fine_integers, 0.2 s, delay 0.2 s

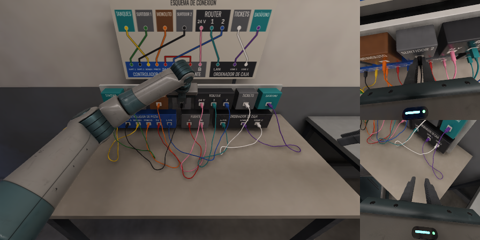R 503 -553 243, 47 33 -82, 57 -82 -1, 30. L 808 -10 200, 57 0 -82, 0 -100 0, 13. Base. Head 0 36. Camera 139 -1 589, 81 0 -59, 0 -100 0
50340,-55313,24303,-27006,-8430,-8502,2977,80823,-1030,19961,29991,-54,9354,1347,0,0,0,-19,6284

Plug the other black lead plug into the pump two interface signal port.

50364,-55313,24291,-27009,-8432,-8501,2977,81686,-1030,19923,29968,-59,9461,0,11,1,0,-28,6280
